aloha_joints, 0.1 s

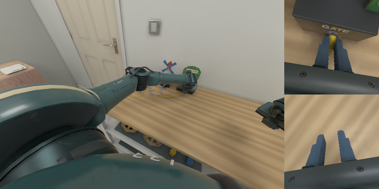R joints 72 33 -72 83 -143 88 78, 633 -239 117, 52 -32 -80, -53 -85 -1, 24. L joints 78 15 -93 50 -129 56 62, 720 161 42, 60 13 -79, 21 -98 0, 11. Torso joints 362. Base. Head 40 42. Camera 92 54 496, 57 48 -67, 64 -77 0
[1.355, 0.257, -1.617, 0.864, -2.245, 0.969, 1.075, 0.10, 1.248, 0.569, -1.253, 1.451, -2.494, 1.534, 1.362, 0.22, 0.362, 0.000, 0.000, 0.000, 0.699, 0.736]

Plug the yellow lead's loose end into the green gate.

[1.352, 0.236, -1.612, 0.809, -2.238, 0.945, 1.047, 0.00, 1.248, 0.566, -1.253, 1.445, -2.493, 1.531, 1.360, 0.22, 0.362, 0.000, 0.000, 0.000, 0.699, 0.736]
